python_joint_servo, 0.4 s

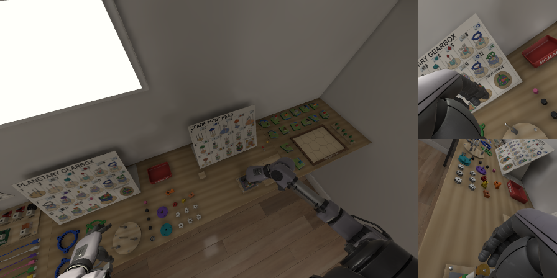R joints -22 38 114 64 -63 -54, 318 -334 106, 0 -1 -100, 49 87 -1, 18, tips 15 31 124, 22 62 125, 5 65 126, -12 42 56, -28 39 51. L joints -19 19 133 11 -76 13, 369 319 220, 0 0 -100, -100 0 0, 96, tips 15 12 123, 26 -105 124, 5 -106 125, -16 -106 122, -40 -102 103. Torso joints 711. Base. Head -28 58. Camera 221 -33 910, 47 -25 -85, -47 -88 0
right.servo_j([-0.385, 0.669, 1.985, 1.113, -1.102, -0.942])
right.gripper.move(0.018)
right.move_thumb(0.015, 0.031, 0.124)
right.move_index(0.022, 0.062, 0.125)
right.move_middle(0.005, 0.065, 0.126)
right.move_ring(-0.012, 0.042, 0.056)
right.move_little(-0.028, 0.039, 0.051)
left.servo_j([-0.332, 0.334, 2.327, 0.190, -1.328, 0.234])
left.gripper.move(0.096)
left.move_thumb(0.015, 0.012, 0.123)
left.move_index(0.026, -0.105, 0.124)
left.move_middle(0.005, -0.106, 0.125)
left.move_ring(-0.016, -0.106, 0.122)
left.move_little(-0.040, -0.102, 0.103)
torso.move(0.711)
base.move(0.000, 0.000, 0.000)
head.move(-0.488, 1.012)

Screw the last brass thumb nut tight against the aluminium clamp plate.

right.servo_j([-0.144, 0.582, 1.810, 1.220, -1.618, -1.535])
right.gripper.move(0.021)
right.move_thumb(0.015, 0.029, 0.124)
right.move_index(0.022, 0.064, 0.125)
right.move_ring(-0.012, 0.040, 0.064)
right.move_little(-0.028, 0.038, 0.056)
left.servo_j([-0.333, 0.332, 2.328, 0.189, -1.328, 0.233])
